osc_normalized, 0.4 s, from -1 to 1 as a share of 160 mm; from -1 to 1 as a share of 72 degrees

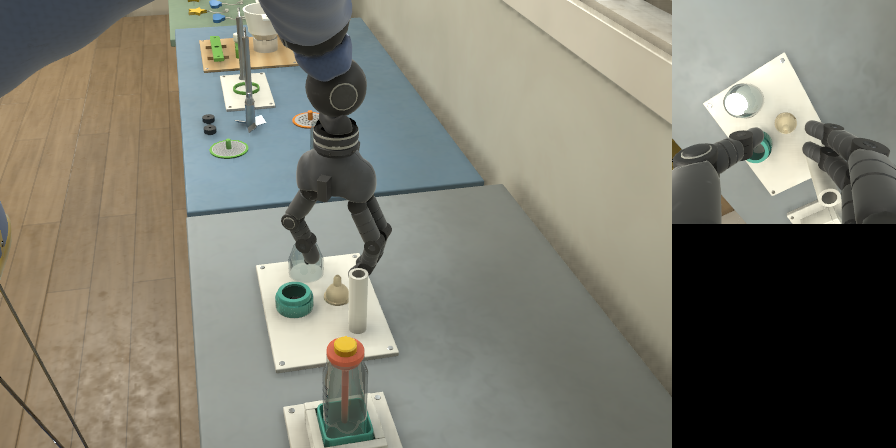R 649 -34 80, 0 -1 -100, 85 -53 0, 52, tips 0 -38 176, 15 36 178, -15 36 178. Camera 494 -882 699, 15 82 -55, 98 -18 0

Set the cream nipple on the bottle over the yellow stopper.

[-0.003, -0.007, -0.045, 0.000, 0.000, 0.000, 0.41, 0.000, 0.026, -0.003, 0.000, -0.039, 0.000, 0.000, -0.029, -0.003]
